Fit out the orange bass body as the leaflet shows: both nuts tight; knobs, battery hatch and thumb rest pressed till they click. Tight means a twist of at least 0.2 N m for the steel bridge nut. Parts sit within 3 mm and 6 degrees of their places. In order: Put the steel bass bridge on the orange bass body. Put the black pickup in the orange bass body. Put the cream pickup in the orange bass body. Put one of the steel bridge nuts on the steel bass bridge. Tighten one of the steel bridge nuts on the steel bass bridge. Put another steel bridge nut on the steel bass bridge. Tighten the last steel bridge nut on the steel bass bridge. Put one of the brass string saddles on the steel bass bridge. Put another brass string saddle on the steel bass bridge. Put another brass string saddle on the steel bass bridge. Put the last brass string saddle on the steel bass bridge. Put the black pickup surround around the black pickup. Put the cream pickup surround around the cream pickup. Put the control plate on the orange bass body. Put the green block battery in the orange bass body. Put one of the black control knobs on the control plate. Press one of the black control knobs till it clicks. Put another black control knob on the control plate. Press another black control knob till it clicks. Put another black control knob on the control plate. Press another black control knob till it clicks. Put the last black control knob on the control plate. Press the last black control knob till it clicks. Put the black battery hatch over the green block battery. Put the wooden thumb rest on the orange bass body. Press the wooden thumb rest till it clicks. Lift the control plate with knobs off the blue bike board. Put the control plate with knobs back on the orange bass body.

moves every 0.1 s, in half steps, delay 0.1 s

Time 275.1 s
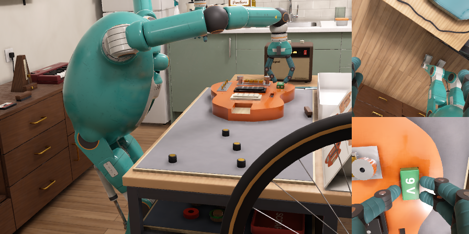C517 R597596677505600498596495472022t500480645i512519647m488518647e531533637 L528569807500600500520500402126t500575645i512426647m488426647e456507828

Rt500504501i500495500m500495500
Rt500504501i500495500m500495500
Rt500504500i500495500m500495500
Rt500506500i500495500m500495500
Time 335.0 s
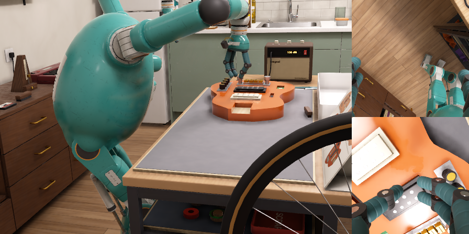C517 R555586654496600502448496585018t500482645i512517647m488517646e524522585 L489569809500600499548499412126t500575645i512426647m488426647e414507808

R529504386498600500500e441502435
R528504388498600500500e441502441
R528506388498600500500
R528504388498598498500
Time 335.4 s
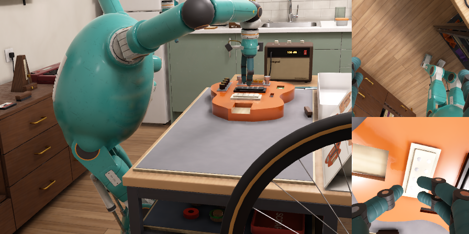C517 R561587629498600504520497598018t500482645i512517647m488517646e511523572 L489569809500600499548499412126t500575645i512426647m488426647e414507808

R529508386496598499500
R529510384496600499500
R530512379498600498500
R530514377498598498500
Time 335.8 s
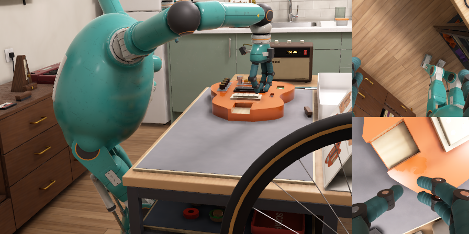C517 R566588607500600502575498566018t500482645i512517647m488517646e504525566 L489569809500600499548499412126t500575645i512426647m488426647e414507808

R531518375498596498500
R533520373498588498500
R533524373496578499500
R531528375496562499500e509504504
